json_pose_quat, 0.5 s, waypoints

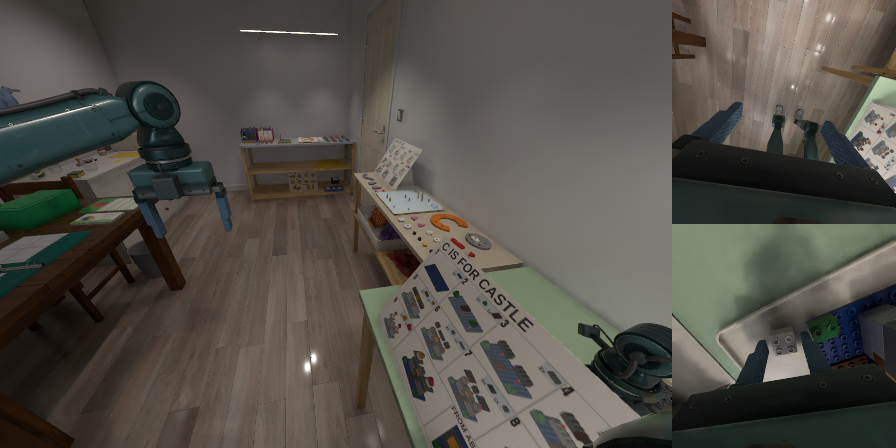R 222 -524 29, 0 -1 -100, -24 -97 1, 46. L 533 184 345, 0 0 -100, 0 -100 0, 110. Base. Camera 118 -17 571, 85 -16 -51, -19 -98 0
{"right": {"position": [0.222, -0.524, 0.029], "rotation": [0.003, 0.993, -0.121, 0.003], "gripper": 0.046}, "left": {"position": [0.533, 0.184, 0.345], "rotation": [0.000, 1.000, 0.000, 0.000], "gripper": 0.110}, "base": [0.000, 0.000, 0.000]}

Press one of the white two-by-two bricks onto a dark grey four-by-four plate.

{"right": {"position": [0.222, -0.524, 0.030], "rotation": [-0.002, 0.993, -0.121, 0.003], "gripper": 0.001}, "left": {"position": [0.533, 0.184, 0.344]}, "base": [-0.001, 0.000, 0.000]}
